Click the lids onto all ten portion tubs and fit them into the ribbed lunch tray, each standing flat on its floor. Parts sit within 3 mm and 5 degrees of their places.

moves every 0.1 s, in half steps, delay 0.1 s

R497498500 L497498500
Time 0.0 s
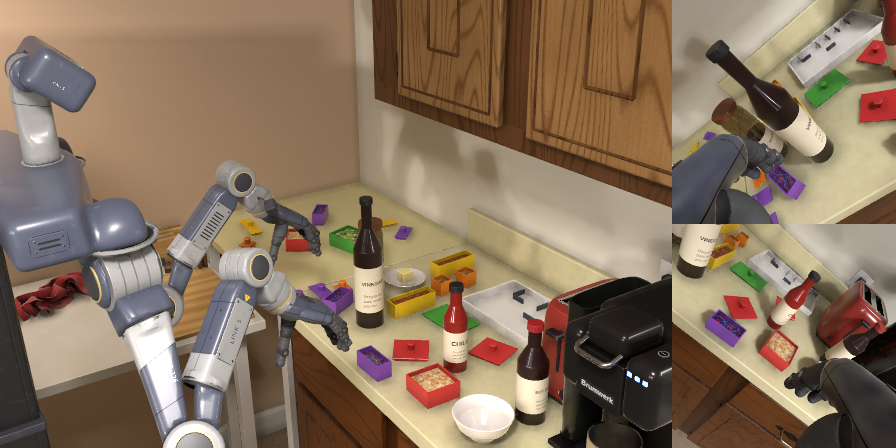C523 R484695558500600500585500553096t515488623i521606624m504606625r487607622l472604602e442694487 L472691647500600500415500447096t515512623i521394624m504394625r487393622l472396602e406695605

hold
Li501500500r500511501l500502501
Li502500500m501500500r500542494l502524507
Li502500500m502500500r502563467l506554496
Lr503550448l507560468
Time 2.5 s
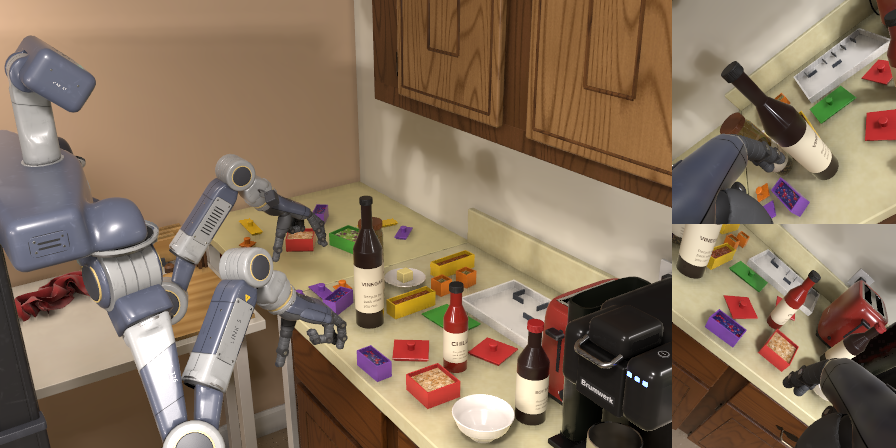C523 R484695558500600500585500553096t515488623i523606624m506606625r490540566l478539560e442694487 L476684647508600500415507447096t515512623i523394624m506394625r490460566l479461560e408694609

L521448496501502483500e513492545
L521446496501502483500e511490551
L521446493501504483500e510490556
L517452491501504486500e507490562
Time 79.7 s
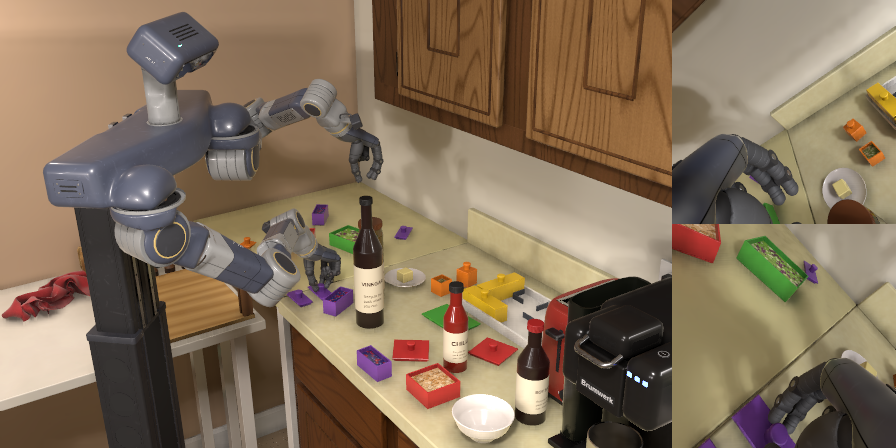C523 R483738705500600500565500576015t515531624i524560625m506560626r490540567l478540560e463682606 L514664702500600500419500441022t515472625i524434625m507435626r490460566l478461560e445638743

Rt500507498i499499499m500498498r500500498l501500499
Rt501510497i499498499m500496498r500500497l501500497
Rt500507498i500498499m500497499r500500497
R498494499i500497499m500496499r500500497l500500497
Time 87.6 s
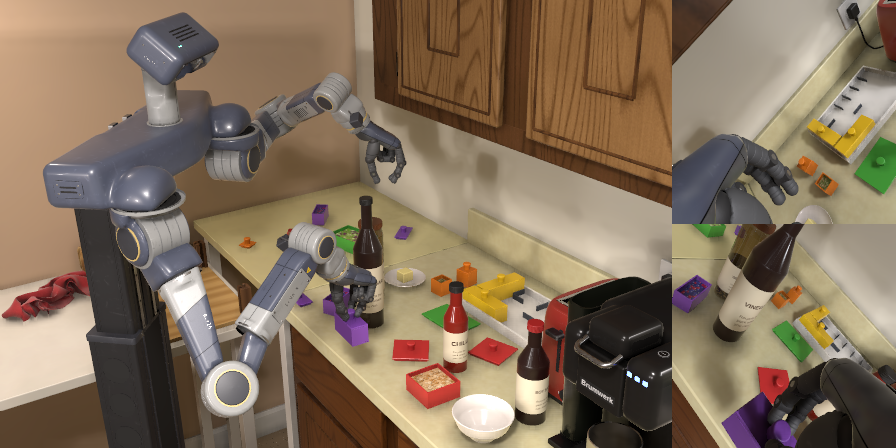C523 R501702604500600502565498576010t515534623i524560625m506559625r490543556l478542551e450697531 L526659683499600501402499481022t515472625i524434625m507435626r490460566l478461560e460636740

R467484477499506502500e484500488 L526492441498536499500
R478488486 L523494442500536500500
R487494490 L517498440500536500500
L508500438498536499500e539506480
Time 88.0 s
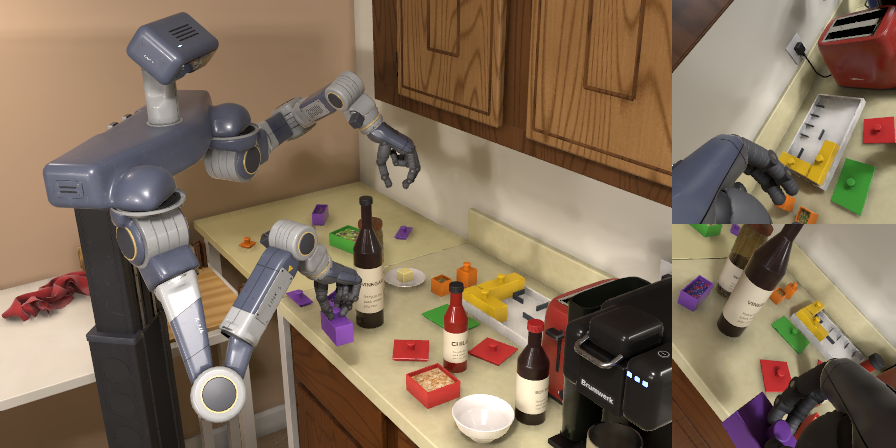C523 R495699599500600502568499574010t515534623i524560625m506559625r490543556l478542551e446698529 L532658670499600501400499509022t515472625i524434626m507435626r490460566l478461560e470636737

L503500438498536499500e532504482
R497498500 L497502439500536497500
L491504440500536500500
L487504439500536500500
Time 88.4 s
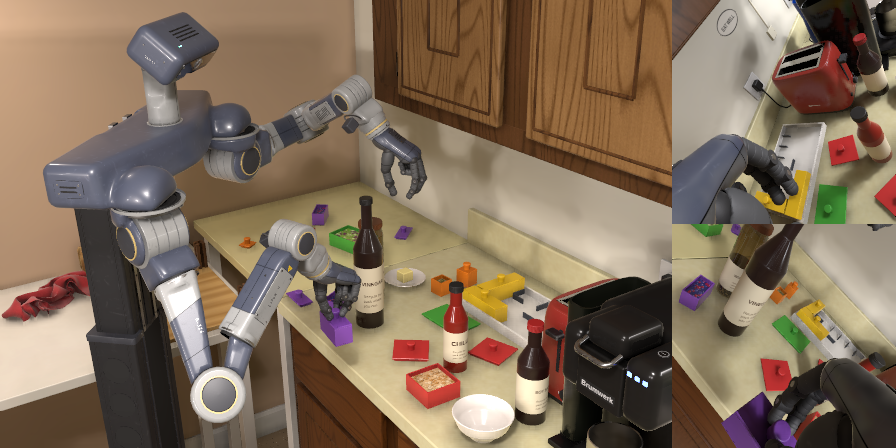C523 R495699599500600502568499574010t515534623i524560625m506559625r490543556l478542551e445698529 L533658657500600501407499536022t515472625i524434626m507435626r490460566l478461560e478638733

L485506438498536499500
L484506436498536499500e533506475
L484506436500536500500
L482508435500536500500
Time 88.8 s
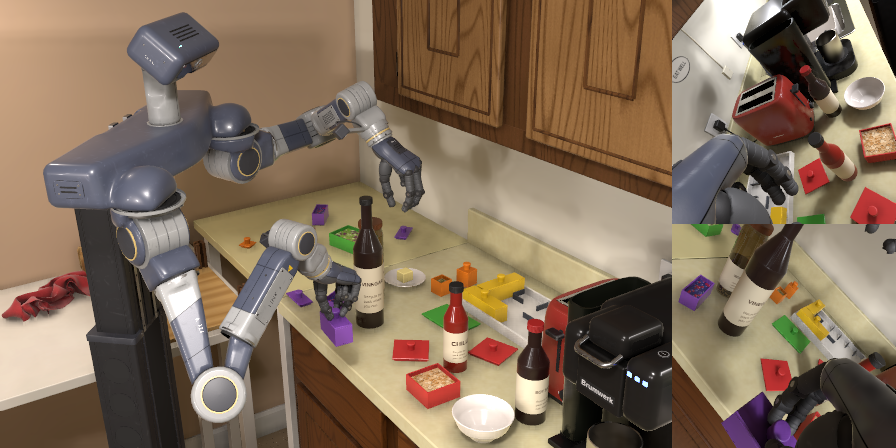C523 R495699599500600502568499574010t515534623i524560625m506559625r490543556l478542551e446698529 L531660643500600501420499560022t515472625i524434626m507435626r490460566l478461560e486640728

L483510431499536502500
L486510430500534500500
L490510439498528499500e533504465
L491508450498522499500
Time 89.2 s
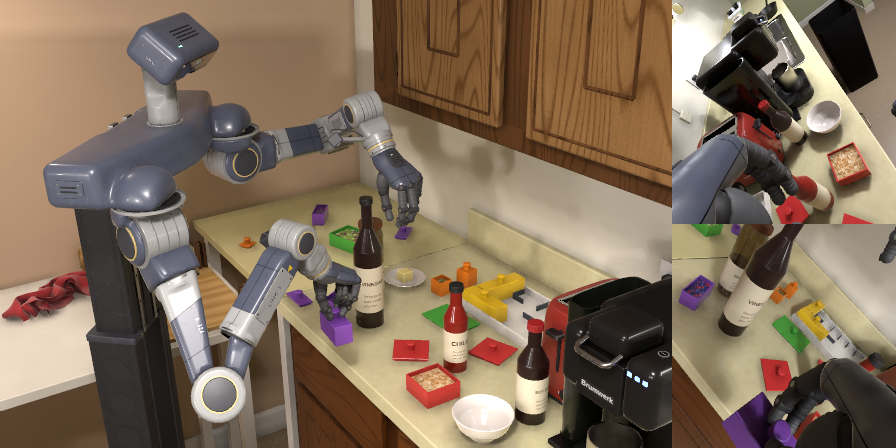C523 R495699599500600502568499574010t515534623i524560625m506559625r490543556l478542551e446698529 L528662628500600501439499579022t515472625i524434626m507435626r490460566l478461560e495642719

L491506463500518500500
L493504474500512500500
L495502486
hold
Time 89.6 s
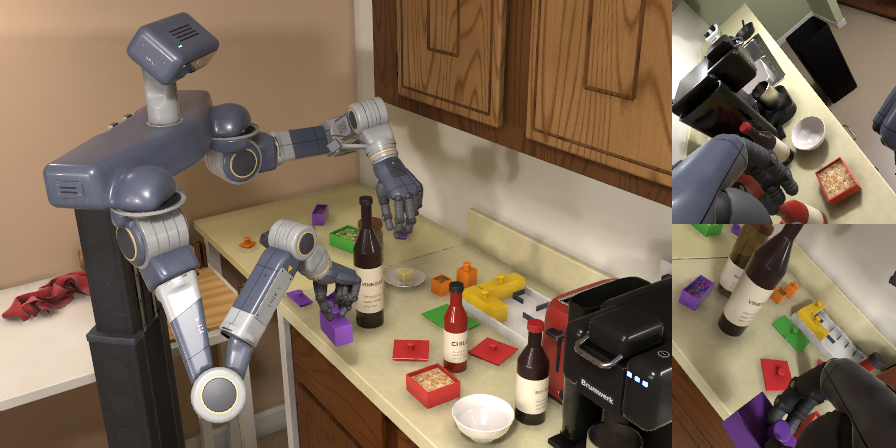C523 R495699599500600502568499574010t515534623i524560625m506559625r490543556l478542551e446698529 L527664621500600501449499586022t515472625i524434625m507435626r490460566l478461560e499642714

hold
hold
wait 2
L498498499500502500500 B497498507
B492495519
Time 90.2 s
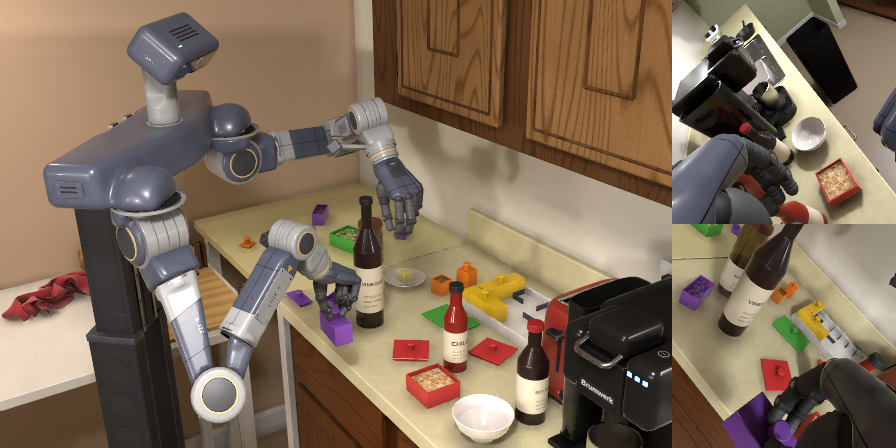C523 R495699599500600502567499574010t515534623i524560625m506559625r490543556l478542551e445698529 L527664621500600501448499586022t515472625i524434626m507435626r490460566l478461560e500642713

B486491532
B481488543
B476485553
B473482562
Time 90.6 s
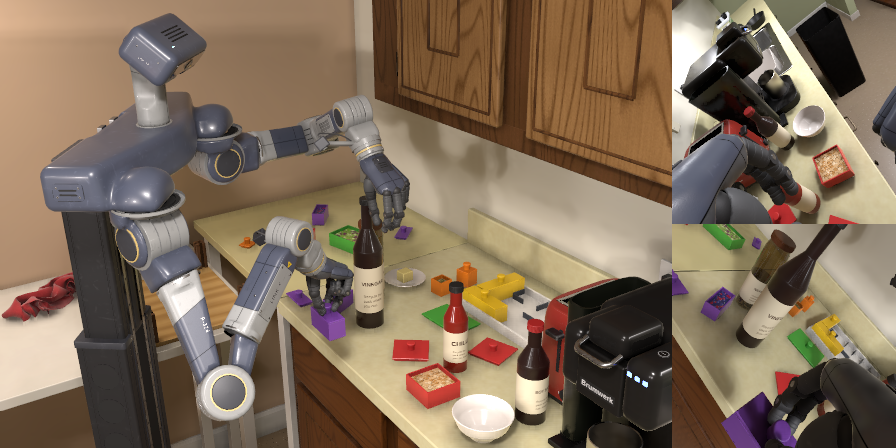C523 R489699606499600502559499581010t515534623i524560625m506559625r490543556l478542551e447698530 L519664631499600501440499580022t515472625i524434626m507435626r490460566l478461560e485642719

B471480569
B469478572
B469478573
B469479572
